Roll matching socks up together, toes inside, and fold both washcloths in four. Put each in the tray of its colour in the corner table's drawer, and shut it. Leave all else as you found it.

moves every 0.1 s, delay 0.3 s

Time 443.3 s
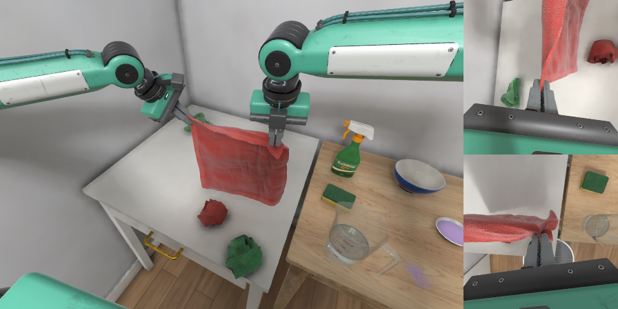C542 R525580351508599515597495477003e600513294 L471583381547582533460553425003e365539317 E517542

L500499498
hold
hold
hold
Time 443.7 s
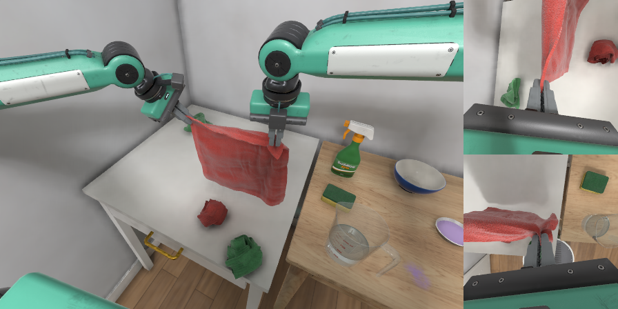C542 R525580351508599515597495477003e600513294 L471583381547582533460553425003e365539317 E517542

R501499498500501500500
hold
hold
R501499499
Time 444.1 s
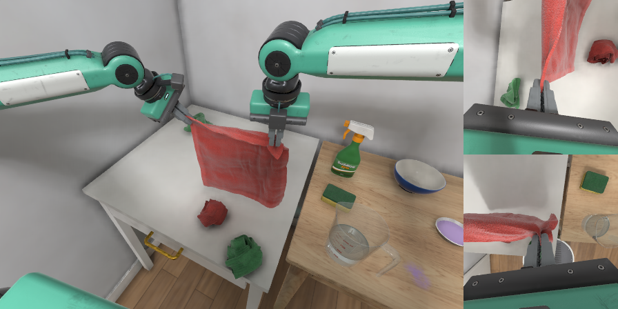C542 R525580351508599515597495477003e600513294 L471583381547582533460553425003e365539317 E517542

hold
hold
hold
hold
